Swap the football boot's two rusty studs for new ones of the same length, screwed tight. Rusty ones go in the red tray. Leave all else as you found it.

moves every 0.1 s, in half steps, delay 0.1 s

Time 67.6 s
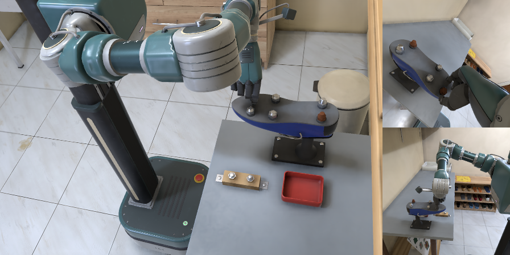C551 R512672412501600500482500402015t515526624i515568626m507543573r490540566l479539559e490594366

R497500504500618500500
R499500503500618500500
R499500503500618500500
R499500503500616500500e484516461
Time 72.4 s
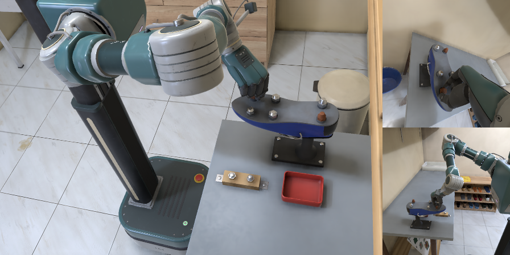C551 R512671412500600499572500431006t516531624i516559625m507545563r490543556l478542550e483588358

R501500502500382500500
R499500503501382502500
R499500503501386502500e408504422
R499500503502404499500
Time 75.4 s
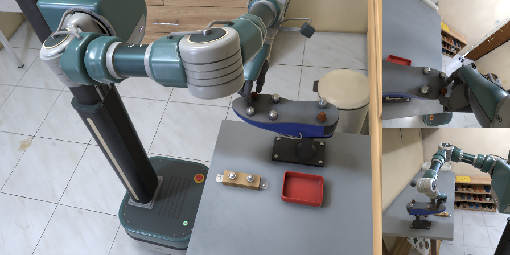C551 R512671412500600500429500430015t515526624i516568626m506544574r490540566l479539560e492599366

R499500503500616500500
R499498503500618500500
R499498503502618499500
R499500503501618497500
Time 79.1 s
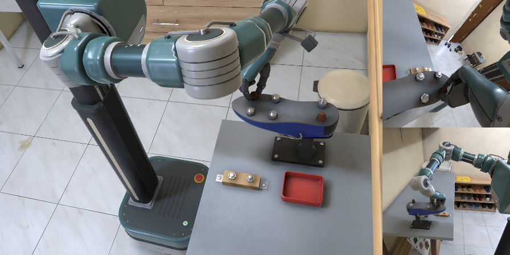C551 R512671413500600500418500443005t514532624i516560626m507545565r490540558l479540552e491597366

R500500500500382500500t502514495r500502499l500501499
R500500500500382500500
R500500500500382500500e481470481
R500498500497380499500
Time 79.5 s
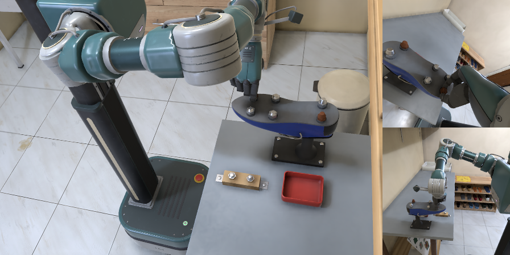C551 R512671412500600500487500401005t514532624i516559626m507545563r490542556l478542551e490592367

R501498502497380499500t504515495i502487495
R501500502500380500500e454492432
R501498502500382500500
R501498502500382500500
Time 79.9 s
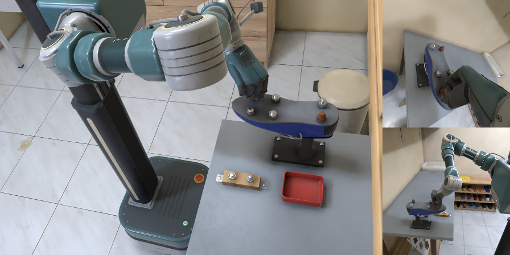C551 R512671412500600500564500423005t515531624i516559625m507545563r490543556l478542551e484587359

R499498503500380500500
R499500503500380500500
R499500503500384500500e410506421
R500498504502402499500t499515496
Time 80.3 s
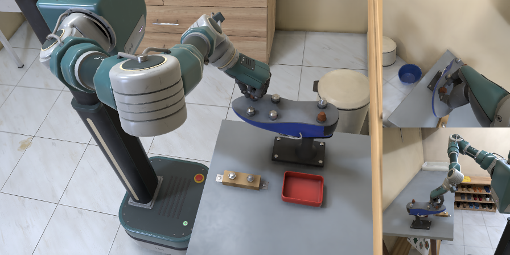C551 R513671412499600499600501495005t517532624i516559625m507545563r490543556l478542551e468588340

R500498504502428499500
R499500503502460499500e474506482
hold
hold
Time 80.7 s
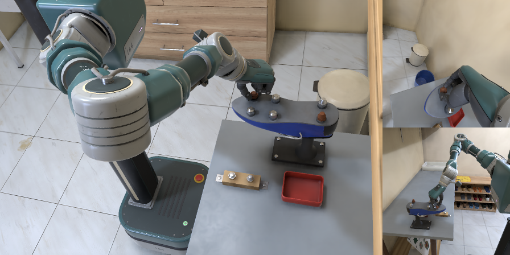C551 R513671412500600499589500546005t517532624i516560625m507545563r490543556l478542551e458587334

hold
Rt500507498i501492498
Rt500501500i500500501
R499498503t500499500i500501500
R499498503500506500500t500498500i500501500
R499500503500524500500t500498500i500502499
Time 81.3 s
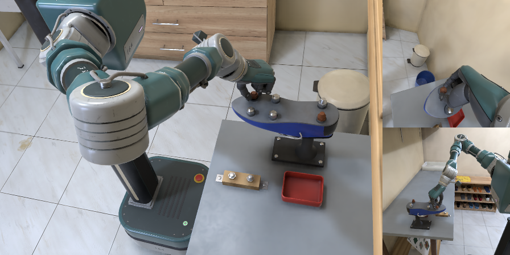C551 R513671412500600500589500546007t517531625i516562626m507545563r490543556l478542551e457588333

R497500504500550500500t500498500i500503500
R497500504500580500500t499495500i499506500m500500503r500500503l500499503e550506534
R499498503500604500500t499496500m500499504r500499504
R499498503499616498500m500499508r500498507l501498506
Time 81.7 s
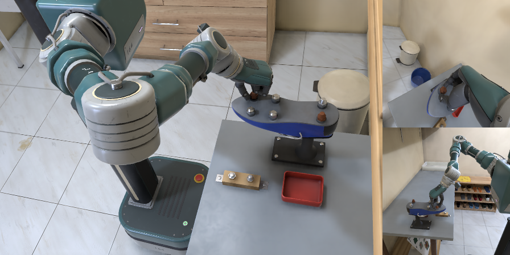C551 R513671412500600500599500517011t517528625i516565626m507544563r490543556l478542551e462590336

R499498503497618499500t499500500l500499503
R497500504497618499500t499500500r500500504e584504593
R497500504498618501500m500500502r500500502l500500502
R497500504498618501500m500500502r500500502e556494586
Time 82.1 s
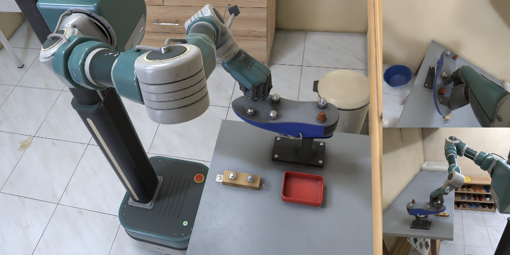C551 R513671412500600500581500441015t515526625i515568626m507543571r490541563l478540556e480590351

R496500502498620501500m500500502
R496498502498620501500m500500502r500500502l500500502
R497500504500620500500r500499501
R499500503500618500500l501500501
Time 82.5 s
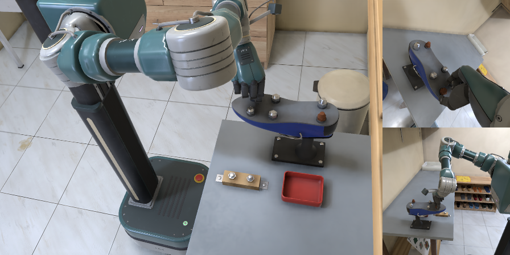C551 R512671412500600500513500401015t515526625i515568626m507543573r490541565l478540558e489592365

R497500504500618500500l501499501
R497500504500618500500
R497500504500618500500
R499500503500616500500e489514472
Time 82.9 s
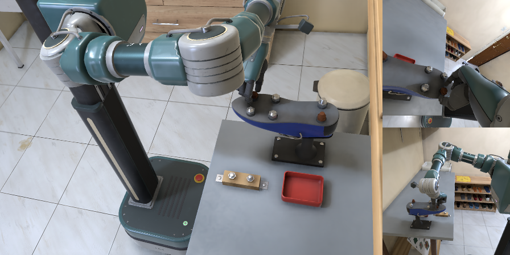C551 R512671412500600500436500423015t515526625i515568626m507543574r490540566l479539560e492598367

R499500503500616500500
R499498503502618499500
R499500503502618499500
R498500501501618497500
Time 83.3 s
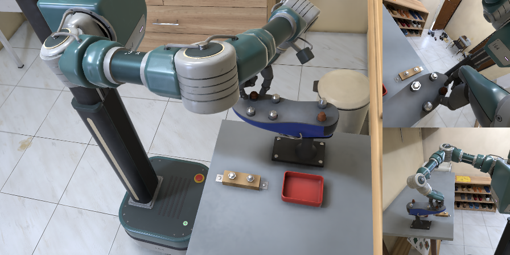C551 R512671413500600499400500493015t515526625i515568626m507543574r490540566l479539560e488601359

R498500501499618498500
R499498503502618499500e434490424
R499498503502618499500
R499500503501618497500
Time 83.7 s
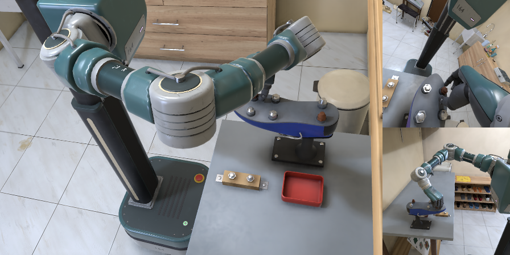C551 R513671412499600499427500568015t515526625i515568626m507543574r490540566l479539560e478601345

R496500502501614497500
R497500504501596497500
R497498504501570497500
R498498505501538497500
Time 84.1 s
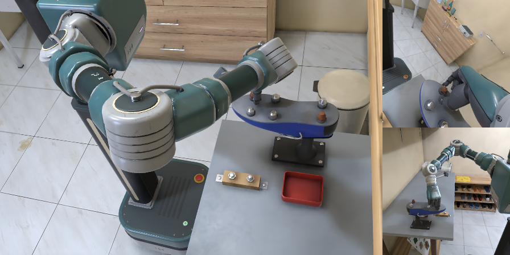C551 R513671412499600500494500600015t515526625i515568626m507543574r490540566l479539560e464596334

R499498503
R499500503500502500500
R498500501
hold
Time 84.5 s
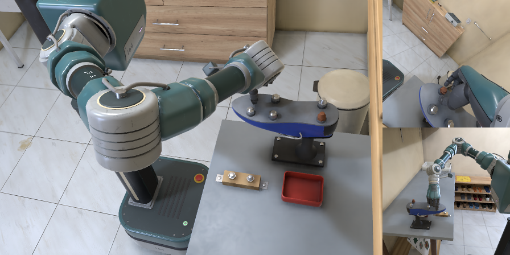C551 R513671412500600500512500599015t515526625i515568626m507543574r490540566l479539560e461593333

R496500502499502498500t500505500i501493500
R496500502499506498500
Rt500505500i501493500
Rt500505500i500493500
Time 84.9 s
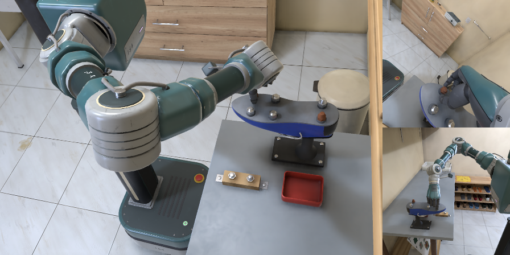C551 R513671412500600500513500599009t515529625i516564626m507543574r490540566l479539560e460593333

Rt500505500i500498499
Rt500505500
R499502503500486500500t500505498i501491497
R499500503500464500500t501509497i502485496m500500498r500500498l500500498
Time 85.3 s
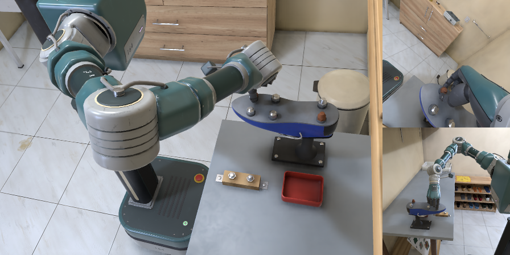C551 R513671412500600500514500599006t515532625i515562626m507543574r490540566l479539560e460593333

R499500503498436501500t501513495i503480494m500500497r500500497l501500497
R499500503498408501500m500500497
R499500503500390500500m500500497r500500497l501501497
R498500501500382500500i503482494m500500497r500500497
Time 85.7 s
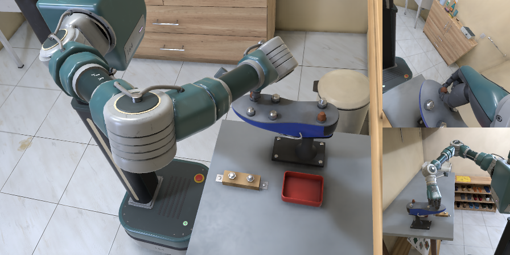C551 R513671413500600499475501597004t516533624i515561626m507543571r490540563l479539557e467599336

R498500501498382501500m500500497l500500498e573510572
R498500501498382501500m500500497r500500497l500500498
R498500501498382501500
R498500501498382501500m500500497r500501497l500501498
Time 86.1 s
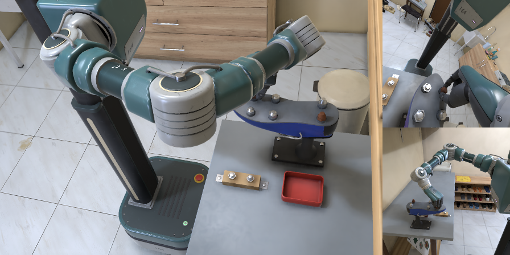C551 R513671413500600500413500549004t516533624i515560626m507543568r490540560l479540555e481602349

R498500501497384499500
R498500501497384499500i503483494m500500497l500501498e532468567
R498500501497384499500e522454561
R498500501498382501500m500501498r499501499
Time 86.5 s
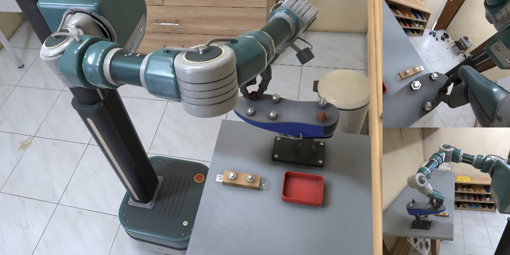C551 R512671413500600501404500471004t515532624i515560626m507544565r490540558l479541552e489600362

R498500501498382501500
R500500500500384500500e499474514
R500500500500384500500r500501499l500501499
R498500501498384501500
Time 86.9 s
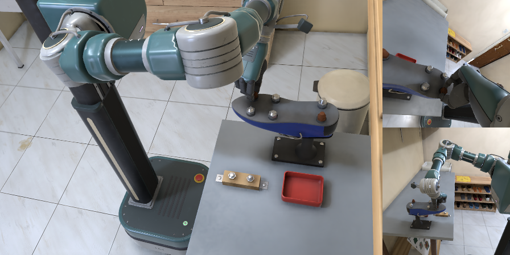C551 R512671412500600500456500410005t515532624i516559626m507545563r490541557l478541552e491594368

R498500501498384501500
R500500500500384500500
R500500500500384500500e461474444
R499500503500382500500e452488428
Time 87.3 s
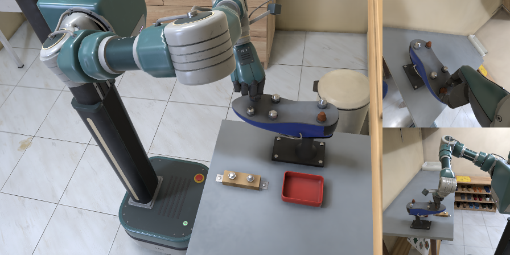C551 R512671412500600500534500406005t515531624i516559626m507545563r490542556l478542551e487589364

R499500503500382500500i502486495r500501500
R499500503500384500500
R499500503500384500500
R497500504500384500500
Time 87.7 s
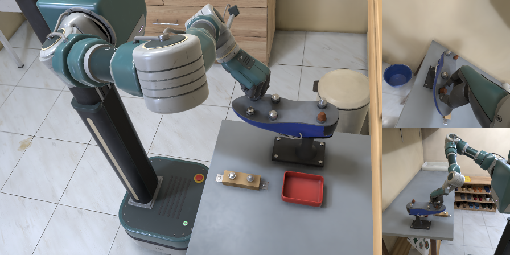C551 R513671412499600500592500460006t516531624i516558626m507545563r490542556l478542551e476587349

R498500501502394499500t499516495e414504428
R498500501502414499500
R498498501503444501500e457504471
R498496501501474502500
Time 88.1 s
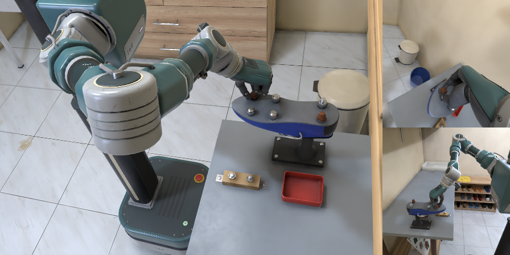C551 R513671412500600499595500530005t516532624i516560626m507545563r490543556l478542551e460587335

R500492500
R500488500
R501484502
R499482503t503514496i503483494
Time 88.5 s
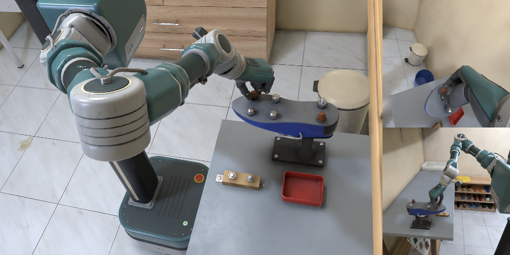C551 R513670412500600499591500542005t514532624i515560626m507545563r490543556l478542551e458587334

R500480504
R499482503
R499486503
hold
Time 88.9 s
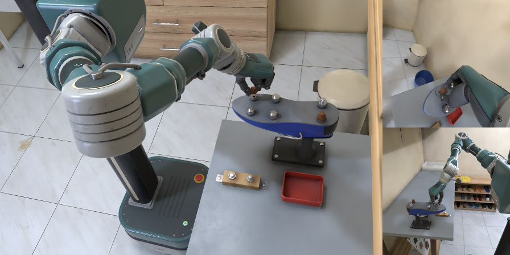C551 R513666412500600500591500541005t515532624i516559626m507545563r490543556l478542551e456585334

hold
hold
R506490494502494495500
R512480484506488490500
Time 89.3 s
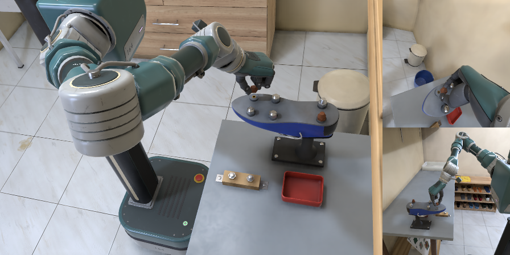C551 R513665412500600500591500541005t515532624i516559626m507545563r490543556l478542551e456584334

R521472471507484480500e444530460
R525474462507482471500e434552449
R531482449507482458500e422574444
R536492440507486451500
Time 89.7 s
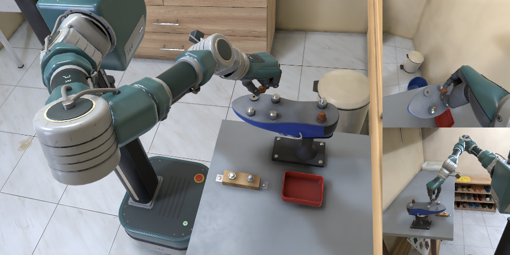C551 R518660406515599505585484551005t515532624i516559626m507545563r490543556l478542551e447589327

R527502449505496459500
R518506465503504471500
R511508478502508478500
R512508480501508481500
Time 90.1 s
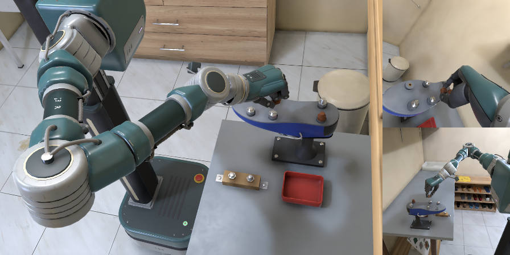C551 R524660396540591508577462552005t515532624i516559626m507545563r490543556l478542551e434603320

R510510476502508483500i502485495
R511508478504506482500e470552491
R509508479504506482500
R508510482503508485500
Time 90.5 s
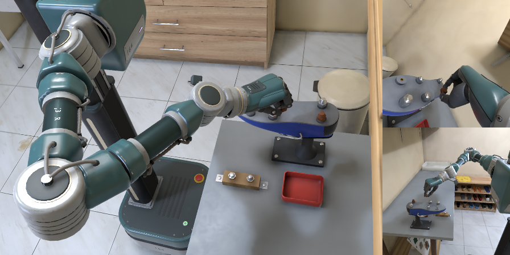C551 R527662391551586508574452548005t515532624i516559626m507545563r490543556l478542551e429613318

R508514482504512491500
R508518485506512494500e470594507
R508516485506512494500e470590512
R506518485506512494500e470588516
